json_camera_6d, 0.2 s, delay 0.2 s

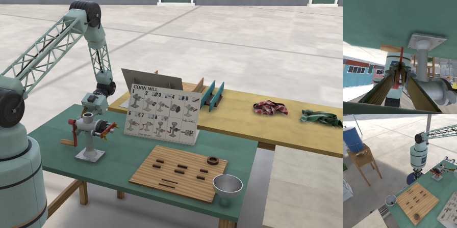R -491 85 1838, -34 71 -62, 94 19 -29, 8. Base. Camera 1010, 5 -90 -43
{"arm": {"position": [-0.491, 0.085, 1.838], "rotation": [0.085, 0.679, 0.729, 0.937, 0.194, -0.290], "gripper": 0.008}, "base": [0.000, 0.000, 0.000]}

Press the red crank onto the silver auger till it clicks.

{"arm": {"position": [-0.479, 0.086, 1.835], "rotation": [0.081, 0.680, 0.729, 0.938, 0.195, -0.287], "gripper": 0.000}, "base": [0.000, 0.000, 0.001]}
